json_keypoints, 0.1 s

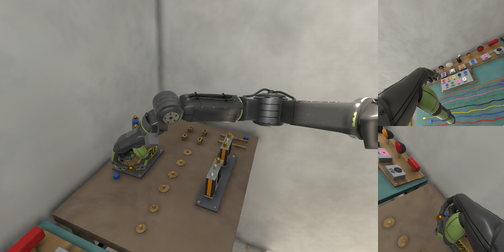R 615 -300 115, 1 0 -100, 100 7 1, 2, tips 18 34 106, 20 57 109, 7 44 63, -10 41 57, -22 41 51. L 511 321 382, 0 0 -100, -100 0 0, 96, tips 15 12 123, 21 -106 124, 4 -106 125, -13 -107 122, -28 -104 102. Base. Camera 401 137 547, 11 -85 -52, -99 -14 3
{"right": {"points": [614.6, -299.6, 235.1, 604.5, -300.9, 115.1, 626.0, -299.3, 115.2], "thumb": [18.0, 33.9, 106.1], "index": [20.3, 57.0, 108.5], "middle": [6.6, 44.0, 63.4], "ring": [-9.6, 40.8, 56.9], "little": [-21.7, 40.6, 51.3]}, "left": {"points": [511.4, 320.8, 502.1, 453.2, 320.5, 382.2, 569.2, 320.6, 382.0], "thumb": [15.0, 12.0, 123.1], "index": [21.1, -105.6, 124.2], "middle": [4.0, -106.2, 125.3], "ring": [-12.5, -106.9, 121.5], "little": [-28.1, -104.4, 102.2]}, "base": [0.0, 0.0, 0.000]}

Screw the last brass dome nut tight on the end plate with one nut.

{"right": {"points": [566.2, -305.3, 252.2, 556.2, -307.0, 132.3, 575.8, -303.3, 132.2], "thumb": [18.3, 41.8, 101.9], "index": [20.6, 47.9, 102.9], "middle": [6.6, 45.0, 62.4], "ring": [-9.7, 41.3, 56.5], "little": [-21.2, 40.5, 51.6]}, "left": {"points": [511.5, 320.8, 502.1, 453.3, 320.5, 382.2, 569.3, 320.5, 382.0]}, "base": [0.0, 0.1, 0.000]}
